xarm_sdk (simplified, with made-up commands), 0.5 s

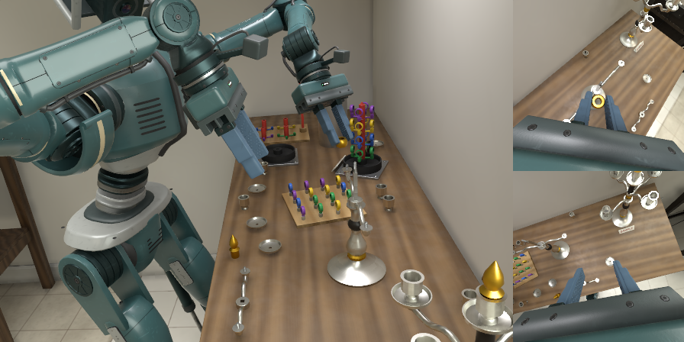R 434 -254 1183, 41 12 -90, 27 -96 -1, 52. L 475 71 1091, 47 -38 -80, -64 -77 -1, 23. Base. Camera 684 -807 1439, -38 83 -41, 92 37 -10
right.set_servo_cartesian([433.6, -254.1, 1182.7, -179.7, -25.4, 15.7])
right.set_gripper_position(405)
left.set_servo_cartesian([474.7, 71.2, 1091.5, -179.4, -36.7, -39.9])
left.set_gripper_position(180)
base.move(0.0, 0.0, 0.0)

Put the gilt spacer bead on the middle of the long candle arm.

left.set_servo_cartesian([506.2, 40.7, 1081.6, -179.4, -36.7, -39.9])
left.set_gripper_position(0)
